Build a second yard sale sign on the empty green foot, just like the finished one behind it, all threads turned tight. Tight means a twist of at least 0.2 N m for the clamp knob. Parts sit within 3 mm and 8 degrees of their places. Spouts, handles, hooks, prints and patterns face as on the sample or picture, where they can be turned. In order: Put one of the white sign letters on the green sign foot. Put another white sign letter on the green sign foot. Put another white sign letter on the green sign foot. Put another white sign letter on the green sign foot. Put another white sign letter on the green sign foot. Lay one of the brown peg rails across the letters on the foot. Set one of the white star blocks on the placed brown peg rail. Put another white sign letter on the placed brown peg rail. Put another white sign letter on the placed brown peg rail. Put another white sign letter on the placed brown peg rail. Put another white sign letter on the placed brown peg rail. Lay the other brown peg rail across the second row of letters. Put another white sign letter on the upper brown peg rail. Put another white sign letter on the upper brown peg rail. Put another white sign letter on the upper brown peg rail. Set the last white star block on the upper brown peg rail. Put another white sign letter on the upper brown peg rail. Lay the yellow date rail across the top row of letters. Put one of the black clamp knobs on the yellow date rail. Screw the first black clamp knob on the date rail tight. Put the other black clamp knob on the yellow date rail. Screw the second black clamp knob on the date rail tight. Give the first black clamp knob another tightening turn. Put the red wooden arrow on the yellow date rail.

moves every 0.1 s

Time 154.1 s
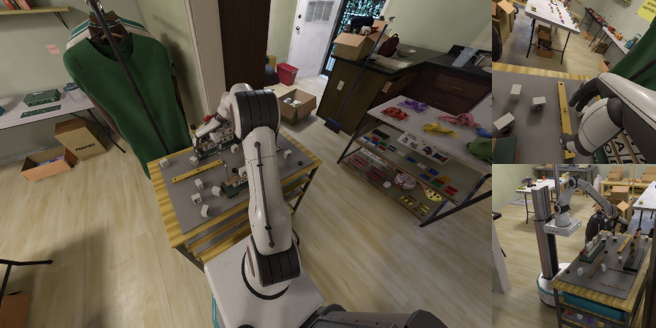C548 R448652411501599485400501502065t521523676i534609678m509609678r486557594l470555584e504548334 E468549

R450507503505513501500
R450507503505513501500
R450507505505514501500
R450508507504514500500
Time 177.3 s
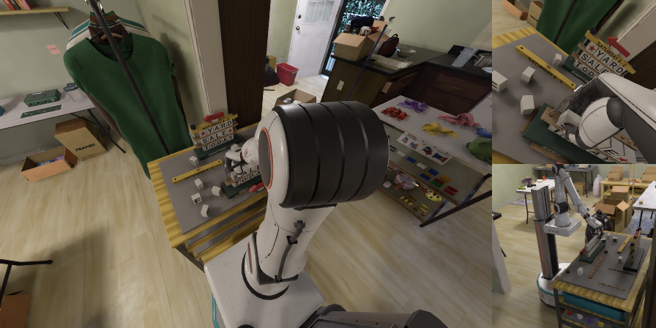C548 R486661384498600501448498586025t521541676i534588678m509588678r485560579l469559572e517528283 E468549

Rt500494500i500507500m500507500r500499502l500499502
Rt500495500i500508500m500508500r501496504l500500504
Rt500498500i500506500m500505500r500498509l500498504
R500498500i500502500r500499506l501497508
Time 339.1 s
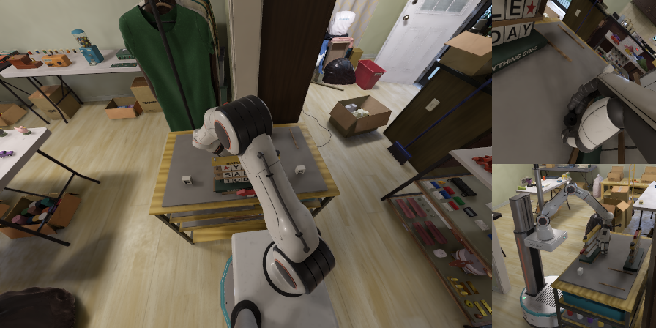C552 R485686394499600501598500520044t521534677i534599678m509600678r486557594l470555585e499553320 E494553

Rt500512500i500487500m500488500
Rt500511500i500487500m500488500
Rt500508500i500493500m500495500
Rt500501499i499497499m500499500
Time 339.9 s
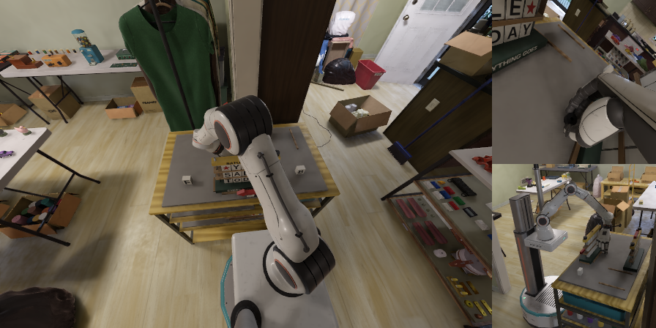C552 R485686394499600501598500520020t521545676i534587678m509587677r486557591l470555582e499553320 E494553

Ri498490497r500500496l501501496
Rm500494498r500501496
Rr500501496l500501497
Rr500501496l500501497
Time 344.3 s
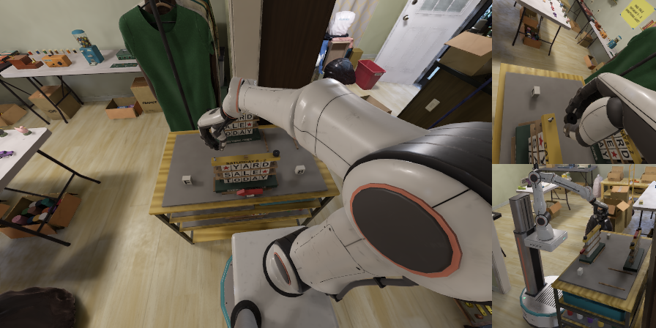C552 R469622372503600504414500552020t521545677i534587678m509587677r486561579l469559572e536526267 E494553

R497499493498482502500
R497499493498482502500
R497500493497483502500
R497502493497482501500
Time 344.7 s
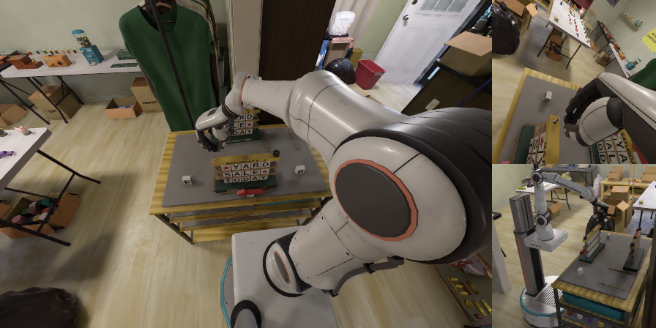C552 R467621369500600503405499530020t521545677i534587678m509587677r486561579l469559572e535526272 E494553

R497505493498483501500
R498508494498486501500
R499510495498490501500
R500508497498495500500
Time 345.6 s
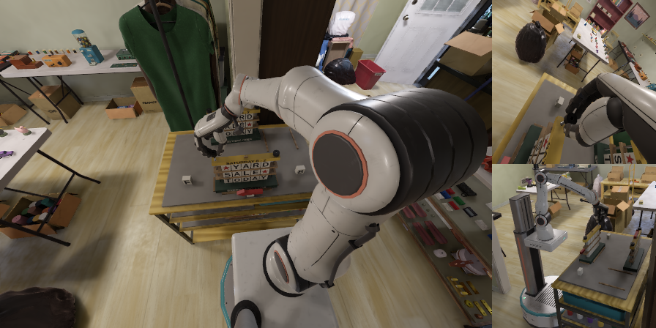C552 R466626366499600500400499505020t521545677i534587678m509587677r486561579l469559572e532527279 E494553

R502504498
R502507497500500499500
R502505498
hold
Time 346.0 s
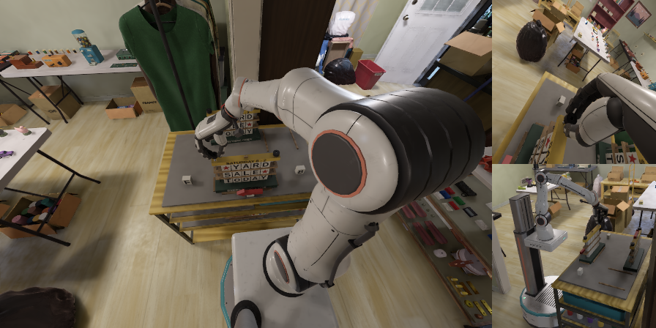C552 R466628366500600499400500505020t521545677i534587678m509587677r486561579l469559572e532527280 E494553

R501500499501500500500
hold
R501499499
hold
R501500499
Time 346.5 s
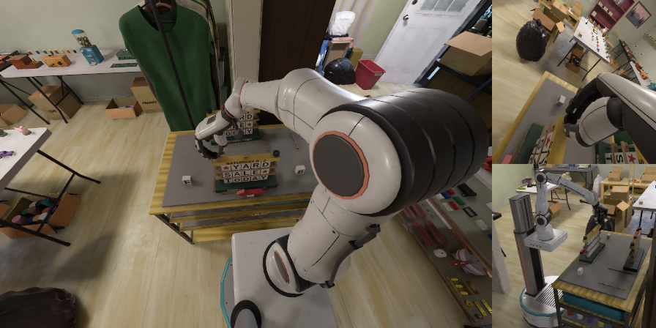C552 R466628366500600500400500505020t521545677i534587678m509587677r486561579l469559572e532527279 E494553

R500501499
R500503499
R501504499
R501504499
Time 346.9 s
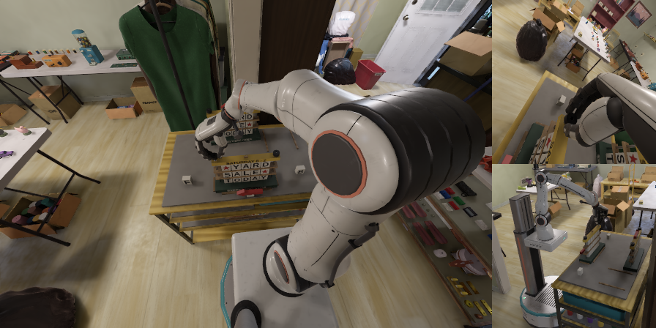C552 R466629365500600500400500505020t521545677i534587678m509587677r486561579l469559572e532527280 E494553

R501504499
R501505499
R502504499
R502502499
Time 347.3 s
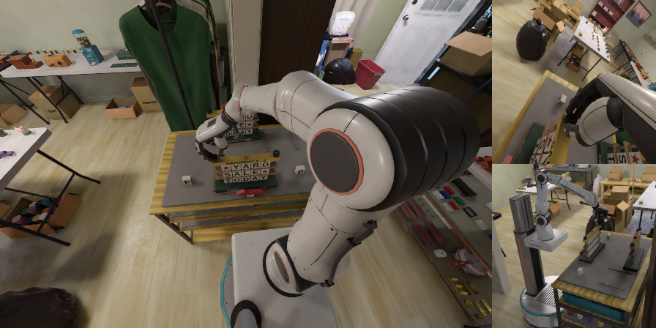C552 R466631365500600500400500505020t521545677i534587678m509587677r486561579l469559572e532527280 E494553

hold
R501500499
hold
R501499499500502500500
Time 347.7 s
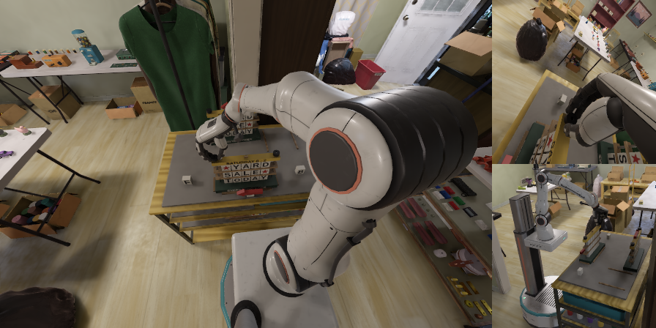C552 R466632366500600500400500505020t521546677i534587679m509587678r486561579l469559572e532527281 E494553

R502499499500514500500
R502499499500528500500
R502499498500534499500
R501500498501535499500
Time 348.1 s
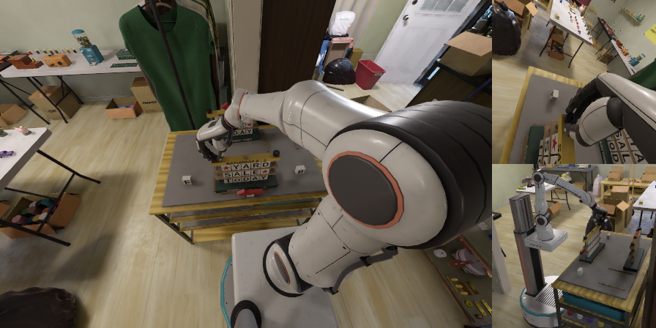C552 R466632366500600499405500532020t521546676i534587679m509587678r486561579l469559572e535526272 E494553

R502500498503531499500
R506501499508523495500
R507501498511514490500t502514496i498488496m500493497
R504502494508510488500
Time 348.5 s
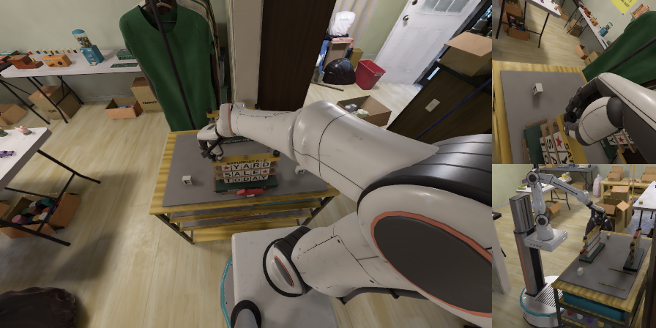C552 R467632366507600506427501569019t524548676i535590679m509587678r486561579l469559572e540527262 E494553

R504504489503514488500t498511496
R510504490501521488500
R515501499503530490500
R511501502503543497500t499511496i496484496
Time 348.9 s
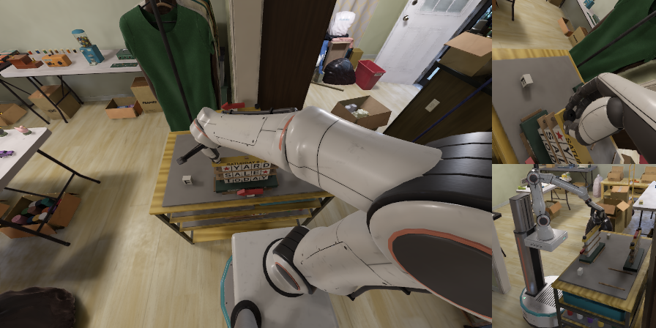C552 R469631364522597507452505588017t524551675i537595680m509584676r486561579l469559572e541527264 E494553

R502502501501554508500
R493502502503563516500
R491500504505562516500t503509497i497485496
R492499503505551509500t507508498
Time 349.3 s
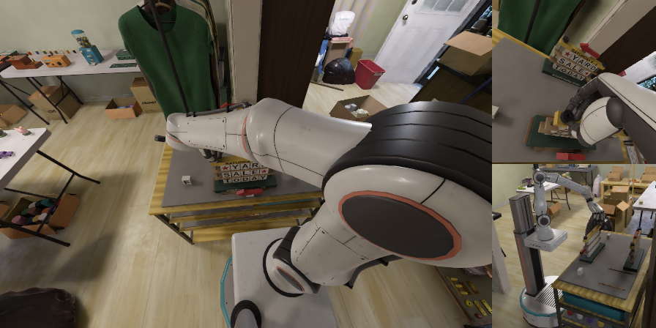C552 R467632365502600498535501594011t516553674i534590679m509580675r486561579l469559572e531527272 E494553

R494499502502539502500t510509498
R495500502500534499500t507508498
R496500502500534499500
R497501502500534499500
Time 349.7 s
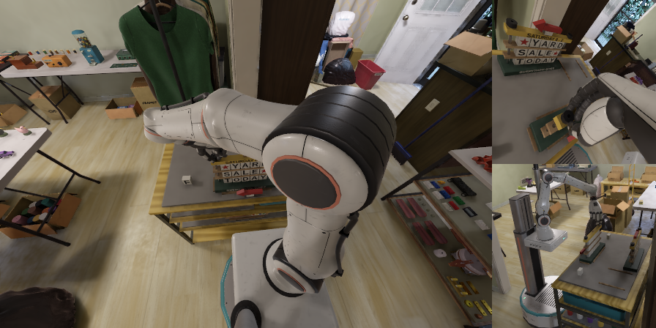C552 R466632365499600500579500561011t515553673i534591679m509580675r486561579l469559572e518529282 E494553

R498501502500535499500
R499501502500534499500
R499501503500534500500
R500501503499535500500
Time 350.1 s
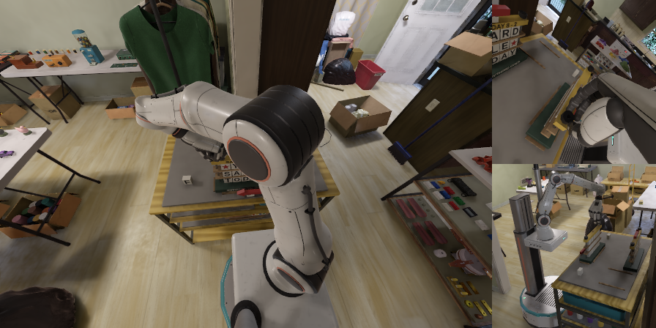C552 R466632365500600501598500519011t515553674i534590679m509580675r486561579l469559572e508534293 E494553

R502501502499534500500
R502501502500534499500
R503500502500534499500
R503501503500535500500
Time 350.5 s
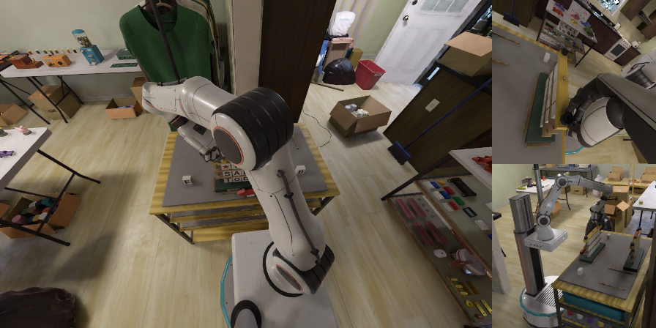C552 R465631365500600500592500462012t514550674i534587679m509580675r486561579l469559572e503540303 E494553

R504501503500535500500t509511498i499491497
R505500502500535500500i499492498
R504500502500534500500
R505501502500535500500
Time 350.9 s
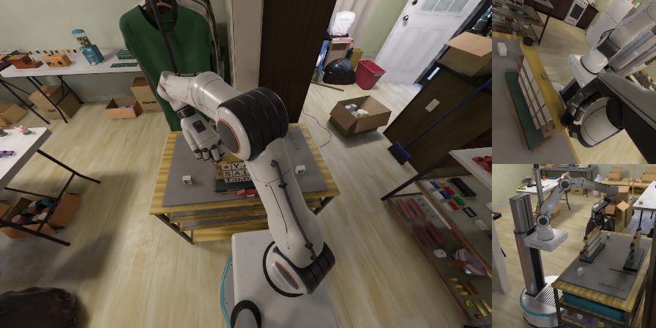C552 R465631365500600500561500421012t512550674i534586679m509580675r486561579l469559572e503544310 E494553

R506500503500535500500t511512497
R507500503500535500500t510511498i498491497
R507500503500531500500
R507500502500518500500
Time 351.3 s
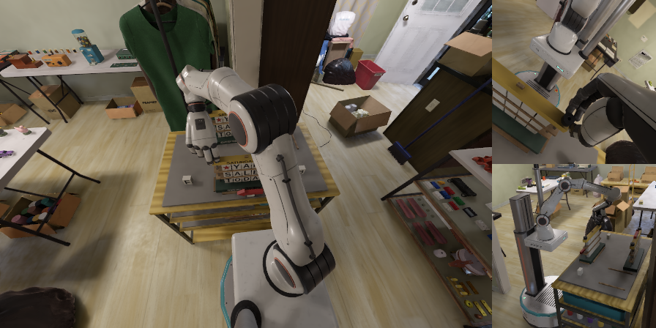C552 R465631365500600500515500401011t510551674i533586679m509580675r486561579l469559572e508544313 E494553

Rt512510498
hold
R506501501501500500500i499490497
hold
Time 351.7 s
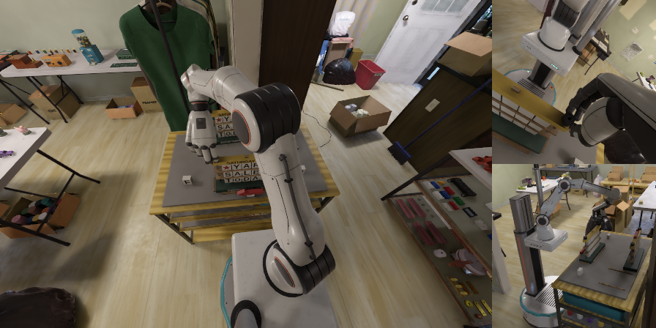C552 R465631365500600499510499401011t510551674i533587679m509581675r486561579l469559572e509543313 E494553

hold
R502499499500500500500
hold
hold
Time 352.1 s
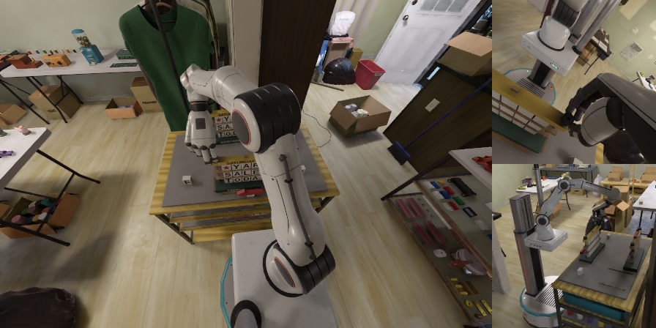C552 R464631365499600500510500401011t512551674i534586679m509580675r486561579l469559572e509543313 E494553

hold
hold
R501499499500500500500
hold
hold
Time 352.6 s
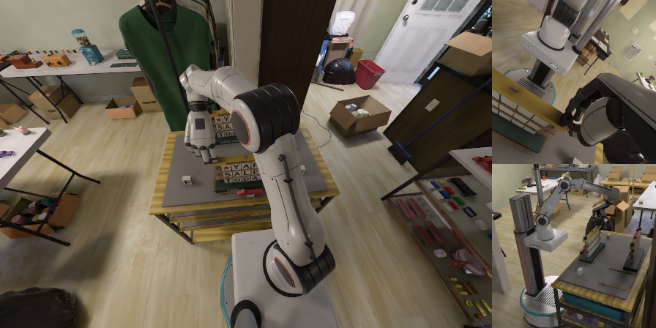C552 R464631365499600499511500401012t513551675i534587679m509580675r486561579l469559572e508543313 E494553

hold
R501499499t507510497
hold
hold
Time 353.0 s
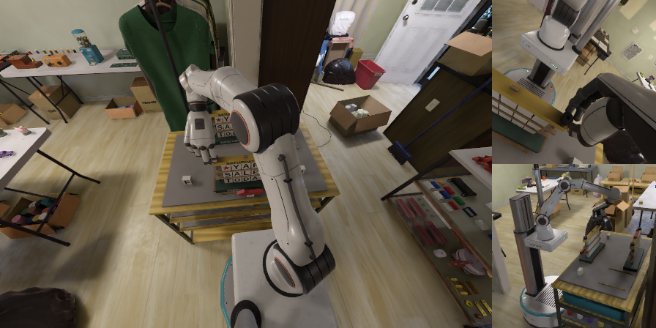C552 R463631365499600500511500401012t514550674i534587679m509580675r486561579l469559572e508544313 E494553

hold
R506499501500501500500t504508498i499493498
R510500502501502499500t501503499i500498499
R509500502501503499500t501499500i500501500m500501500
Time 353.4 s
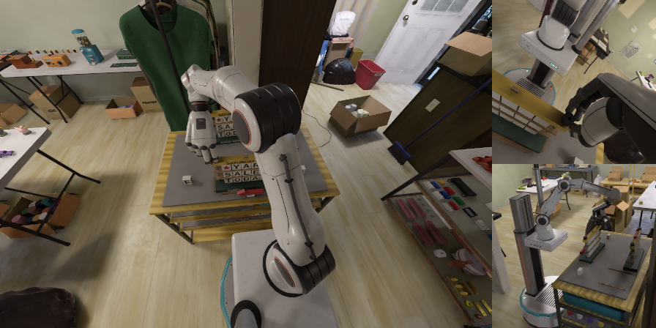C552 R465632365500600500509500400012t509551674i535587679m509580675r486561579l469559572e509543313 E494553

R507500501500503499500t504498501i500501500m500502500
R505500501500503500500t505497501i500502500m500502500r501500500l499500500
R504500500501499500500t505498501i500502500m500502500
R504500499501481500500t506494501i500507500m500507501r500499502l500499502
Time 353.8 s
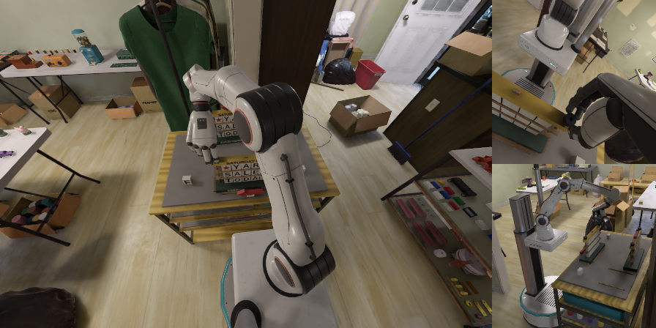C552 R466632366500600500510500401019t510546675i535590679m508584675r487561579l468559572e509543313 E494553

R503500499500462500500t509488501i499509499m500514502
R502500500500452499500t512487501i499507499m501516502r499497508l502498507
R500499499500449499500t509490501m501511502r499498506l501499504
R500498498500449499500t503499501m500502501r500496506l502498508
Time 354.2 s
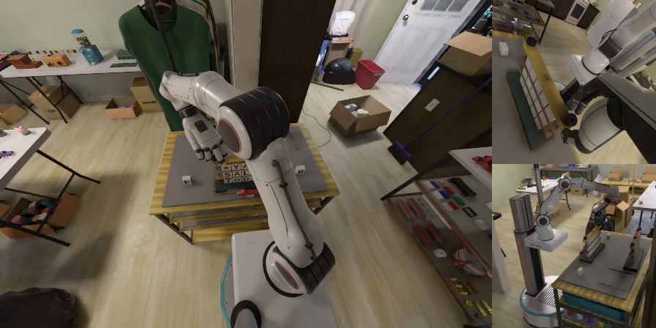C552 R466632366499600500573501432045t523532676i534598678m509600678r486558586l469557578e503543309 E494553

R500499498500449499500i500499500r500497505
R500499499500449499500t498503500l501499505
R501498499501449499500m500499500r500500503
R501498499501450500500r500501502l500500502
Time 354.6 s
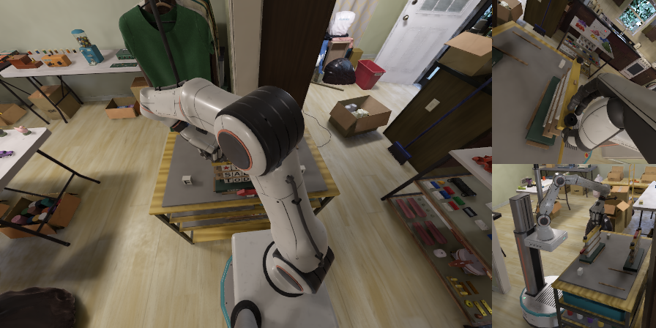C552 R466632366499600500600501502040t521535676i534597678m509598678r486556591l470556584e505537297 E494553

R500498498501448500500r500501502
R500498499501449500500r500501502
R500498498500450500500
R501498498500449500500
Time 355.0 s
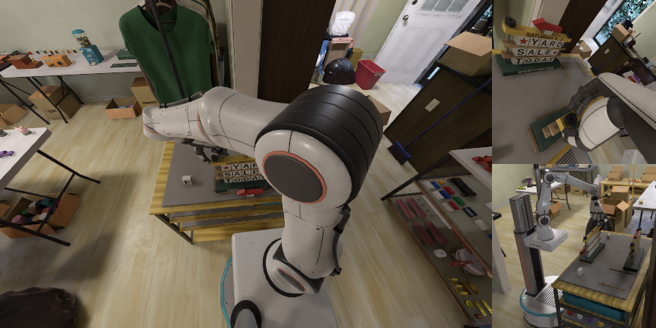C552 R466632366500600499577501564040t521535676i534597678m509597678r486557593l470556585e518529283 E494553

R501498499501449501500
R501498499501451502500
R501498498501452502500
R501498498501461501500
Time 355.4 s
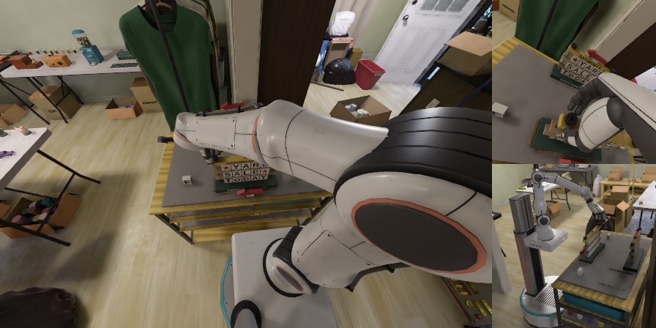C552 R466632366501600499504501600040t521535676i534597678m509597678r486557593l470556585e535526269 E494553

R501498499501470501500
R500498500501477502500
R501498500501478502500
R502498500500479501500
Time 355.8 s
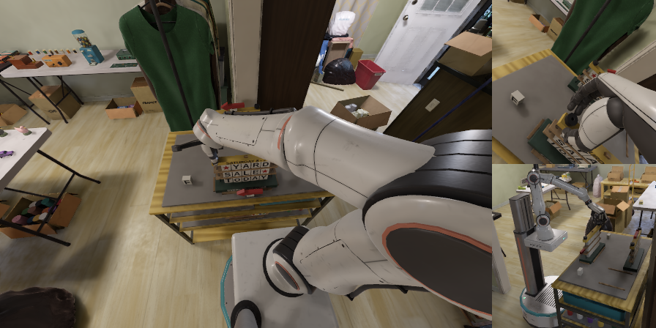C552 R466632366501600500468501595040t521535676i534597678m509597678r486557593l470556585e540527264 E494553

R502499501500481501500
R501498501501483501500
R502498501500483501500
R502499501500483501500
